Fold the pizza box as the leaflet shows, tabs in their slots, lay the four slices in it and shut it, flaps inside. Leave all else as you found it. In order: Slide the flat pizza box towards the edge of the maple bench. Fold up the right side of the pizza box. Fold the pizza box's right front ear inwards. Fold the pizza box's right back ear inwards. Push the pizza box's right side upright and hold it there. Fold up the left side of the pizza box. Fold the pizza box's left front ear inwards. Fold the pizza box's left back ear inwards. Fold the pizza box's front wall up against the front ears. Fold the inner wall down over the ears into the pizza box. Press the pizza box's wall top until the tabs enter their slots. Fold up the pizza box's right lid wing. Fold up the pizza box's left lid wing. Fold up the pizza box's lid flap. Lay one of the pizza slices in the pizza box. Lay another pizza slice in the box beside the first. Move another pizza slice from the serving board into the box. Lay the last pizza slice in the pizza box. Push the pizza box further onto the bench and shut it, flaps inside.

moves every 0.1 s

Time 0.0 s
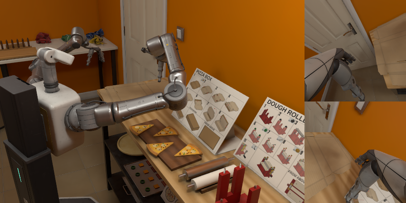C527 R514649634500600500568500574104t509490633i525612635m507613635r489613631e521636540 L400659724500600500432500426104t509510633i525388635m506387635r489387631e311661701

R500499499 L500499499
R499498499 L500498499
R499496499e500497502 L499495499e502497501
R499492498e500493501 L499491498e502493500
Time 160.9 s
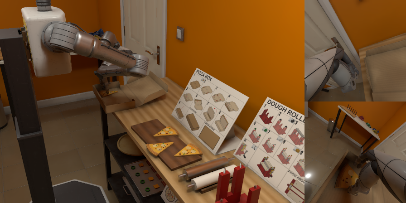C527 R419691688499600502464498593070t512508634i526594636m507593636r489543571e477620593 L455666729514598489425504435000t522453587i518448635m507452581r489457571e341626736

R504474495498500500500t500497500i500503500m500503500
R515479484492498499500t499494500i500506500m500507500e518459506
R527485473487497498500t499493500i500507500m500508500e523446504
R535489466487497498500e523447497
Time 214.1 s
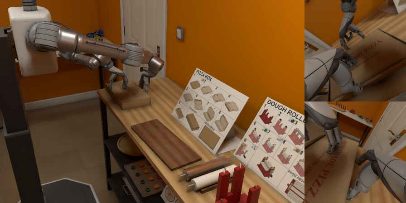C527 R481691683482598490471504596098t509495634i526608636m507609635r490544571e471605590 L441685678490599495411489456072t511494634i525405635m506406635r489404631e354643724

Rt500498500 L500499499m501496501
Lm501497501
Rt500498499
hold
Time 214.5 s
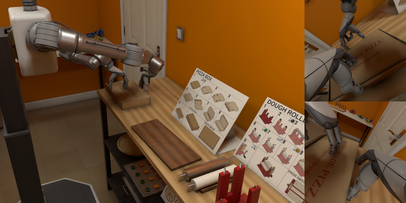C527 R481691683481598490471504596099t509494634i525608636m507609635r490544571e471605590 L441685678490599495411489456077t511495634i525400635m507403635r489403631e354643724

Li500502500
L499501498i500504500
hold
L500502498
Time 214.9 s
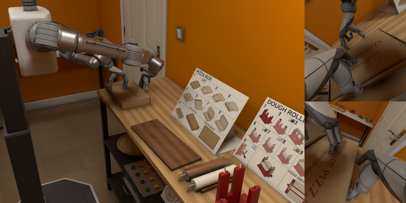C527 R481691683481598491471504596099t509494633i525608636m507609635r490544571e471605590 L441685678490599495411489456076t511495634i525403635m506404635r489403631e354643724

hold
hold
R504490501 L499491498
R509481503t500502500i500499500m500498500 L499481498
R511474503t501507501i500495500m500495500 L500474500m500499500
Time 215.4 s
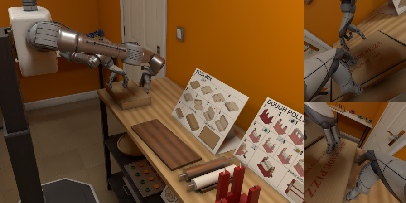C527 R483687684481598491471504596099t509493633i526608636m507608635r490544571e471603591 L441682677490599495411489456077t511495634i525403635m507401636r489403631e355642725

R509471501t502510501i500492500m500492500 L502472504t500501500i500498500r500498500
R508463499t502511500i500490500m500490500 L506467510t499505500i500495500m499497499r500494500
R508455498t502511500i500490500m500489500e509474496 L509462516t499507500i500493500m500495499r500493500e513478515
R508452497t502510500i500489500m500489500e509471495 L511459522m500496500e513473517
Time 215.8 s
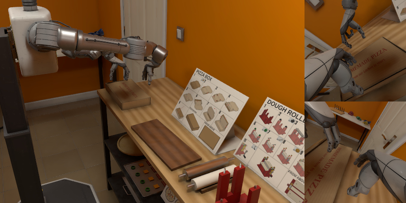C527 R487673684482598491472504596075t511506634i525597636m507597635r490544571e474595589 L444669682490599495411489456084t510499634i525399635m506399635r489398631e359636729

R507455497t500506500i500497500m500497500e507474496 L512461523e511474516
R503470498t501521498i499491499m500490498r500500497 L508475515
Rt500500499i500499500m500498500r499500500
Rt500503500i500498500m500497500
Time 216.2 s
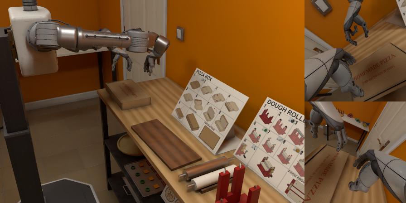C527 R489661684482598491472504596050t514521633i525588635m507587634r489544570e477587587 L447658689490599495411488456090t510502634i525396635m507397635r489396631e362629733

Rt499492501i501501500r500500502
R499499498
R499499498501500500500 L499499499
L500499499
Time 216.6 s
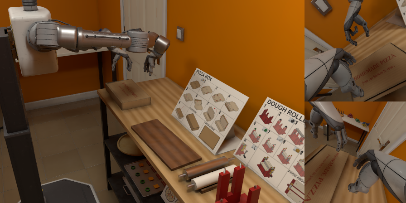C527 R489661684481598491472503596059t513514634i526589635m507588635r489544571e477587587 L447658689490599495411488456090t510502634i525396635m507397635r489396631e362629733

Rt500499500 L500499498
hold
hold
hold
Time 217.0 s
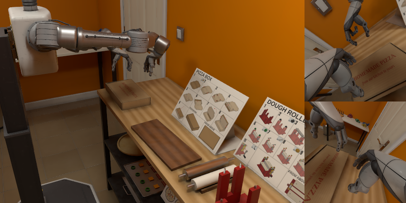C527 R489661684481598491472503596059t512513634i526589635m507588635r489544571e477587587 L447658688490599495411488456090t510502634i525396635m507397635r489396631e362629733

hold
hold
hold
hold
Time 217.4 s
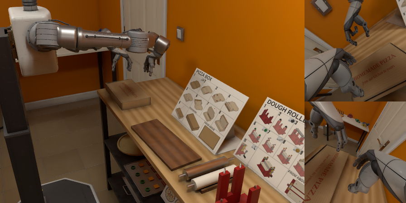C527 R489661684481598491472503596059t512513634i526589635m507588635r489544571e477587587 L447658688490599495411488456090t510502634i525396635m507397635r489396631e362629733

done
